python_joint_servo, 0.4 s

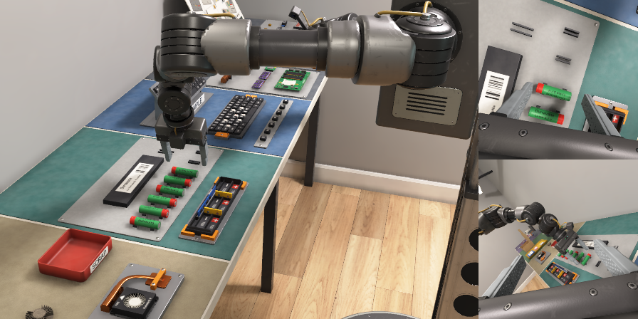R joints 12 45 -19 139 -33 -13 -95, 441 -122 256, 52 85 -7, 77 -51 -39, 110. L joints 92 20 -118 87 -43 8 -104, 572 98 50, 4 -34 -94, -99 -13 0, 79. Torso joints 747. Camera 25 1271 745, 29 -83 -48, -94 -34 2
right.servo_j([0.214, 0.789, -0.333, 2.426, -0.567, -0.223, -1.659])
right.gripper.move(0.110)
left.servo_j([1.601, 0.355, -2.059, 1.516, -0.758, 0.142, -1.811])
left.gripper.move(0.079)
torso.move(0.747)

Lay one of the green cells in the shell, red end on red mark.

left.servo_j([1.582, 0.325, -2.079, 1.446, -0.740, 0.193, -1.906])
